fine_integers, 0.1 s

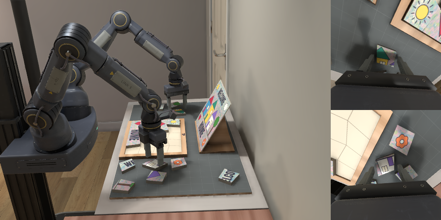R 449 -248 47, 0 0 -100, 60 -80 0, 67. L 543 219 40, 0 0 -100, -94 -35 0, 67. Base. Camera 535 -1330 697, -3 92 -39, 100 1 -6
44856,-24842,4720,-29775,-9930,4,6748,54283,21937,4028,25806,-17884,11,6744,0,0,0

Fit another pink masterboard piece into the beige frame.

44852,-24855,4720,-29774,-9930,2,6748,54231,21958,3193,25828,-17904,-130,6744,7,-4,1
